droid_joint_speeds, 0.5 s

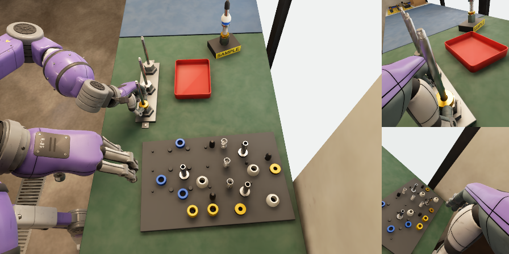R joints 135 30 -65 118 -96 111 -97, 417 -46 381, 0 0 -100, 100 0 0, 96, tips 15 -12 123, 21 106 124, 4 106 125, -13 107 122. L joints 66 66 -61 126 24 -94 133, 473 315 45, 35 -13 -93, -34 -94 0, 16, tips 17 -24 107, 17 -67 108, 7 -44 68, -10 -41 61. Torso joints 437. Base. Camera 559 -249 806, 6 51 -86, 98 -18 -4

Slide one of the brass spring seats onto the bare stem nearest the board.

[0.00, 0.00, 0.00, 0.00, 0.00, 0.00, 0.00, 0.00, 0.000, 0.000, 0.000, 0.000, 0.000, 0.000, 0.000, 0.000, 0.000, 0.000, 0.000, 0.000, 0.02, 0.00, 0.02, 0.02, 0.03, -0.04, 0.00, 0.79, 0.001, 0.008, 0.002, -0.001, -0.012, 0.002, 0.000, 0.000, 0.000, 0.000, 0.000, 0.000, 0.000, 0.000, 0.000, 0.000]
